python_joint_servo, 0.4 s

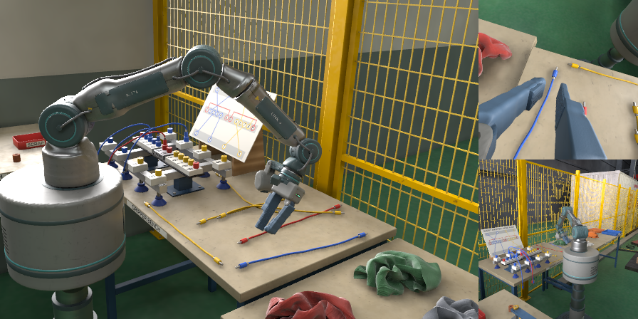R joints 27 60 73 -20 77 -25, 491 -324 956, -57 -9 -81, -15 99 0, 24. Torso joints 296. Base. Camera -146 -1365 1599, 44 83 -34, 89 -46 4
arm.servo_j([0.464, 1.050, 1.279, -0.352, 1.351, -0.440])
arm.gripper.move(0.024)
torso.move(0.296)
base.move(0.000, 0.000, 0.000)

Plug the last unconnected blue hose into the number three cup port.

arm.servo_j([0.457, 1.180, 1.179, -0.437, 1.531, -0.417])
